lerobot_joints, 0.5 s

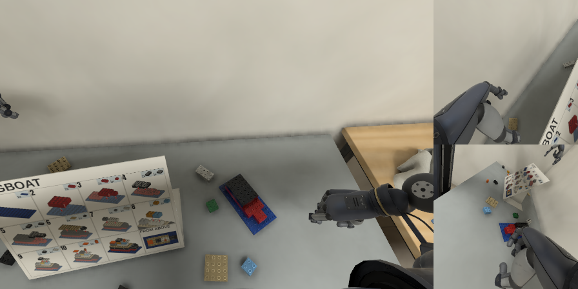R joints 36 104 -81 132 116 -27 -78, 245 -320 113, 0 0 -100, 27 96 0, 22, tips 17 21 106, 17 72 107, 6 43 74, -10 40 66, -21 39 59. L joints 63 93 -47 113 100 -66 -3, 453 409 362, 2 -1 -100, -91 40 -2, 82, tips 15 1 124, 24 -97 127, 6 -94 125, -10 -40 66, -22 -39 60. Torso joints 722. Base. Camera 124 -10 666, 60 -8 -79, -13 -99 0
{"right_j1.pos": 35.6, "right_j2.pos": 104.3, "right_j3.pos": -81.3, "right_j4.pos": 131.8, "right_j5.pos": 116.2, "right_j6.pos": -27.5, "right_j7.pos": -77.9, "right_grip.pos": 23, "right_thumb_x.pos": 16.8, "right_thumb_y.pos": 20.5, "right_thumb_z.pos": 105.8, "right_index_x.pos": 17.0, "right_index_y.pos": 72.2, "right_index_z.pos": 107.3, "right_middle_x.pos": 6.3, "right_middle_y.pos": 43.3, "right_middle_z.pos": 74.1, "right_ring_x.pos": -9.8, "right_ring_y.pos": 40.2, "right_ring_z.pos": 66.1, "right_little_x.pos": -21.4, "right_little_y.pos": 39.2, "right_little_z.pos": 59.5, "left_j1.pos": 62.5, "left_j2.pos": 93.2, "left_j3.pos": -46.7, "left_j4.pos": 112.5, "left_j5.pos": 99.8, "left_j6.pos": -65.9, "left_j7.pos": -3.1, "left_grip.pos": 86, "left_thumb_x.pos": 15.1, "left_thumb_y.pos": 1.3, "left_thumb_z.pos": 124.5, "left_index_x.pos": 23.7, "left_index_y.pos": -97.4, "left_index_z.pos": 126.8, "left_middle_x.pos": 6.2, "left_middle_y.pos": -94.3, "left_middle_z.pos": 125.4, "left_ring_x.pos": -10.0, "left_ring_y.pos": -40.4, "left_ring_z.pos": 66.0, "left_little_x.pos": -21.5, "left_little_y.pos": -39.0, "left_little_z.pos": 59.6, "t1.pos": 722.5, "forward.pos": 0.0, "left.pos": 0.0, "turn_left.pos": 0.0}

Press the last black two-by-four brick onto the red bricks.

{"right_j1.pos": 35.5, "right_j2.pos": 104.4, "right_j3.pos": -81.2, "right_j4.pos": 131.8, "right_j5.pos": 116.1, "right_j6.pos": -27.5, "right_j7.pos": -77.8, "right_grip.pos": 24, "right_thumb_x.pos": 16.8, "right_thumb_y.pos": 20.5, "right_thumb_z.pos": 105.9, "right_index_x.pos": 17.0, "right_index_y.pos": 72.3, "right_index_z.pos": 107.4, "right_middle_x.pos": 6.3, "right_middle_y.pos": 43.8, "right_middle_z.pos": 73.6, "right_ring_x.pos": -10.0, "right_ring_y.pos": 39.9, "right_ring_z.pos": 65.9, "right_little_x.pos": -21.0, "right_little_y.pos": 39.2, "right_little_z.pos": 59.0, "left_j1.pos": 57.0, "left_j2.pos": 98.7, "left_j3.pos": -58.9, "left_j4.pos": 96.9, "left_j5.pos": 120.4, "left_j6.pos": -58.0, "left_j7.pos": -44.2, "left_grip.pos": 83, "left_thumb_x.pos": 15.1, "left_thumb_y.pos": -4.3, "left_thumb_z.pos": 125.0, "left_index_x.pos": 23.6, "left_index_y.pos": -100.3, "left_index_z.pos": 125.3, "left_middle_x.pos": 6.2, "left_middle_y.pos": -92.3, "left_middle_z.pos": 125.4, "left_ring_x.pos": -10.1, "left_ring_y.pos": -40.0, "left_ring_z.pos": 65.2, "left_little_x.pos": -21.5, "left_little_y.pos": -39.4, "left_little_z.pos": 59.0, "t1.pos": 722.5, "forward.pos": 0.0, "left.pos": 0.0, "turn_left.pos": 0.0}
